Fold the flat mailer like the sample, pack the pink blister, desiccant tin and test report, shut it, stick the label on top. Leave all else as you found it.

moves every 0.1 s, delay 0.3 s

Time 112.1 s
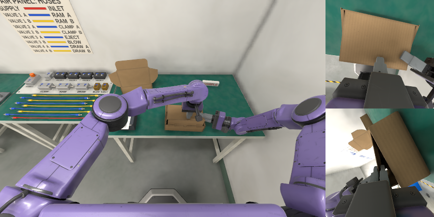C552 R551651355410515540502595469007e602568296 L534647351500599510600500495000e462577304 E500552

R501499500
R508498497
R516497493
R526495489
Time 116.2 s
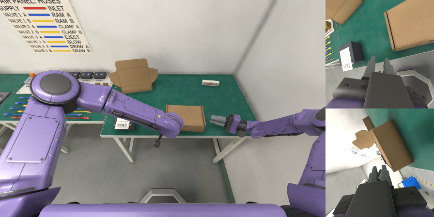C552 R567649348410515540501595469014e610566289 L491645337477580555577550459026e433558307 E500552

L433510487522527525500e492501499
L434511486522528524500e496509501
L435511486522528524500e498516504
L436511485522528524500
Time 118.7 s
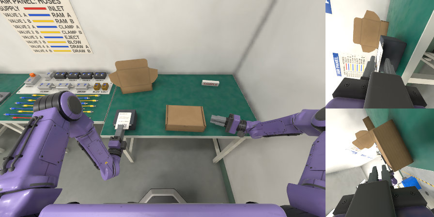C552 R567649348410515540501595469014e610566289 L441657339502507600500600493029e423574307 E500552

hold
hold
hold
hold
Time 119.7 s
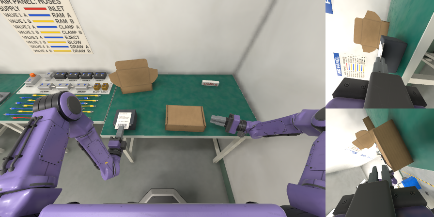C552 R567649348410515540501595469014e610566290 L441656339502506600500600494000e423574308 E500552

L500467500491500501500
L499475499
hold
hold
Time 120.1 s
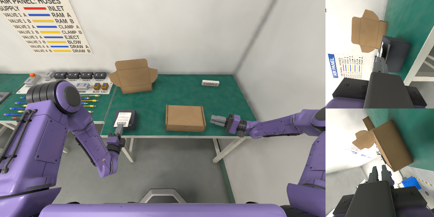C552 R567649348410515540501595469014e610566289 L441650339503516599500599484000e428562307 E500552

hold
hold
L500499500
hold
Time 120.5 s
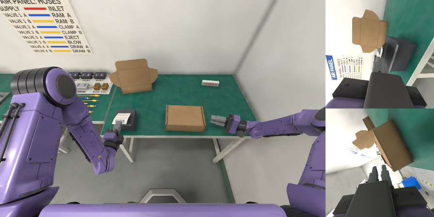C552 R567649348410515540501595469014e610566289 L441644339502521598499598479000e431552305 E500552

L504499500
L522499503
L544497507
L563496510500501500500
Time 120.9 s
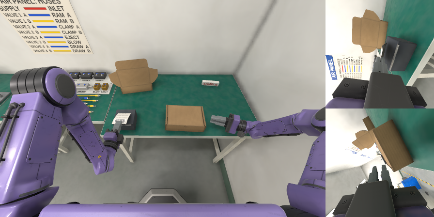C552 R567649348410515540501595469014e610566289 L441644339502521598499598479000e431552305 E500552

L572495511
L575495510
L575495510
L575496510
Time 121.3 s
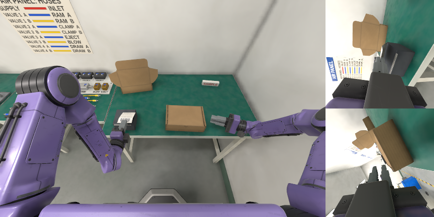C552 R567649348410515540501595469014e610566289 L451643341502520598499598480000e435552305 E500552

L576496510
L576498510500501500500
R500499501500498498486 L576499510e526519500
R497495510501493490500 L576500511500502499500e522526501
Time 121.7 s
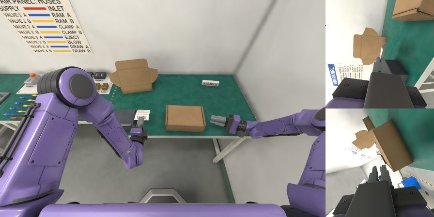C552 R567649348410515540501595469014e610566289 L473642344503520598499598480000e445553305 E500552

R493490520502487480500 L576501511e513536504
R488487529503482472500 L575502511e511543504
R484487531504480468500 L574502511e513549502
R476490531504480468500e467475516 L574502511500501500500e515553499
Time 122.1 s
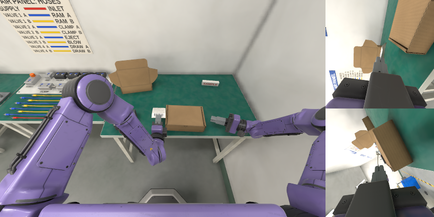C552 R567649349409516539504595469000e609565290 L496642347503520598499598480000e454558305 E500552

R465494530504481470500e442473523 L570504511e517555495
R455499527503483472500e436479523 L552511507501501500500e514552493
R446503525503484473500e419482526 L530520504502501500500e510543492
R440506524503484473500e417490520 L510527499e507533492
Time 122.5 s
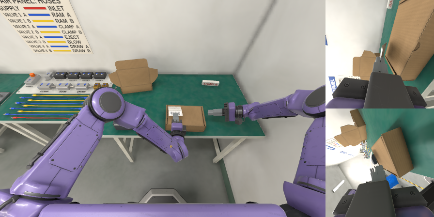C552 R563645357412542522537590476000e598555296 L519642351504520598500598480000e459571305 E500552

R439508522503485475500 L501529496e506525493
R450518518502488482500 L499527494e505519494
R463528512 L500523494
R478534507 L500517496
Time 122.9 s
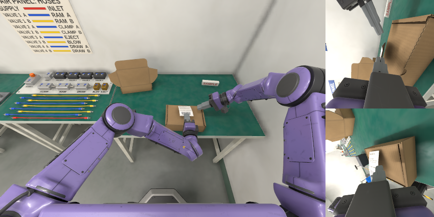C552 R548645365425565509564576488000e577549303 L532646353504520598499598480000e463585303 E500552

R487531504 L501511498
R494522502
R497510500
R498496491
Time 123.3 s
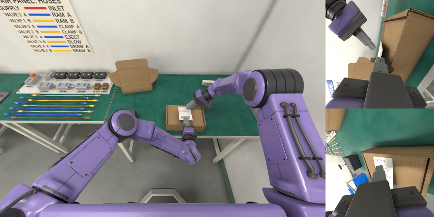C552 R535652370436576503576564496000e562554306 L532654351505519598499598481000e465591302 E500552

R498489482
R497492473
R498499471
R498508476e505490497
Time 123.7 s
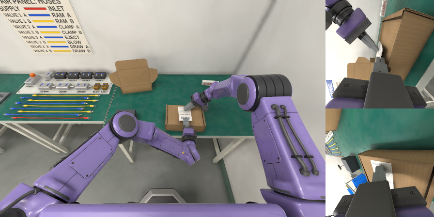C552 R533656371436576503576565497000e561558308 L532655351505519598499598481000e465592301 E500552

R499513486
R500510495
hold
hold
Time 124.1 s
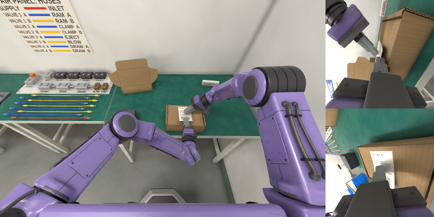C552 R533655362436576503576565496000e562550306 L532655351505519598499598481000e465592301 E500552

R500506497499500499500
hold
hold
L500496501502500500513
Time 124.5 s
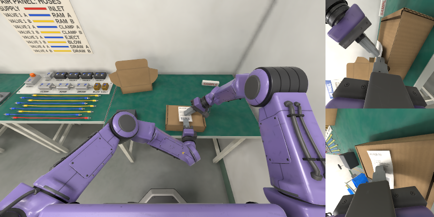C552 R533657362435576504576565497000e563551306 L532656351505520598499598480000e465592301 E500552

L500494500
L500492497
L500497491
L499496477
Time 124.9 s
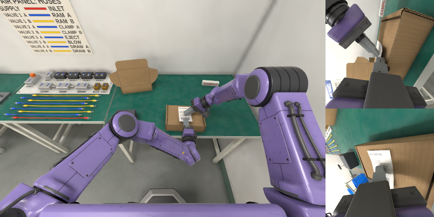C552 R533657362435576504576565496000e563551306 L532656351505521598499598479000e465591301 E500552

R500503496 L498493464e493507501
R500495490 L497489452e491510501
R500487482 L497482447500500500537e489512501
R499490473 L498472451e487510502
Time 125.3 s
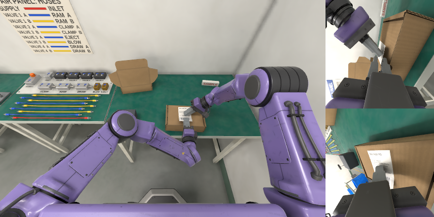C552 R533657362435576504576565496000e563551305 L532654349505519598499598481013e464591302 E500552

R498497470 L498466458
R498508475 L498472472
R499514484 L499482486
R500512494
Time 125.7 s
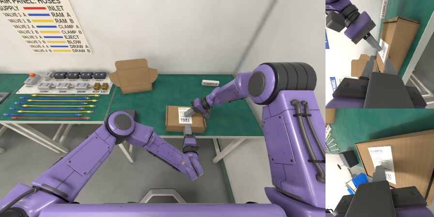C552 R532654358436577504576564496000e563546303 L531649334505519598499598481048e461593302 E500552

R501507498
R504494498
R510483498
R521467496e508474487
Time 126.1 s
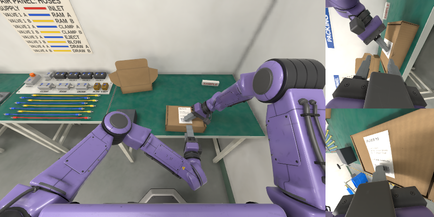C552 R532657352436576503576564496000e564545303 L531642327505519598499598481050e459594303 E500552

R533453496500500500540e513466481
R544446493500500500540e519463477
R551446491500500500532e520465475
R552452491e517471477
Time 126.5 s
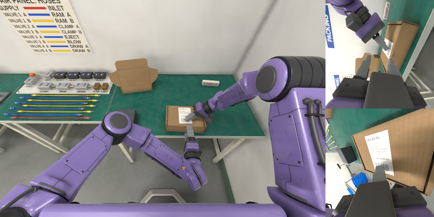C552 R535651351436577503576564496002e565539300 L531642327505519598499598481050e459594302 E500552

R548460491e508478482
R535473494e502487489
R520485496
hold
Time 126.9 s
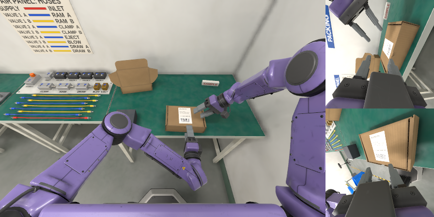C552 R548637349436577504577564496050e570531295 L531642327505519598499598481050e459595303 E500552

hold
hold
hold
hold
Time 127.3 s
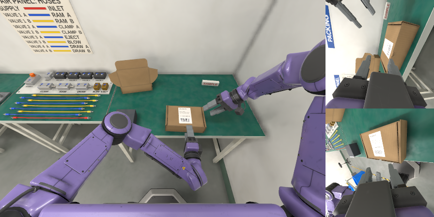C552 R557631347436577504577564496050e570528292 L531642327505519598499598481050e459595303 E500552

hold
hold
hold
hold
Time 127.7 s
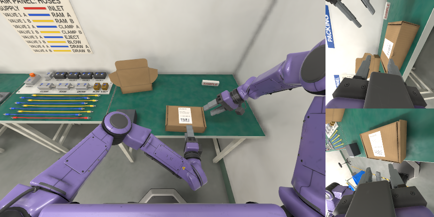C552 R557631347436577503576564496050e570528292 L531642327505519598499598481050e459595303 E500552

hold
hold
hold
hold
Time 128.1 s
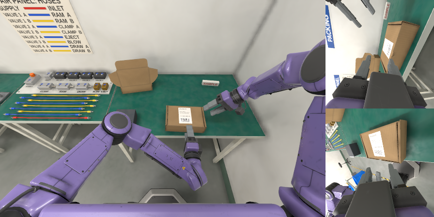C552 R557631347436577503577564496050e570528292 L531642327505519598499598481050e459595303 E500552

done
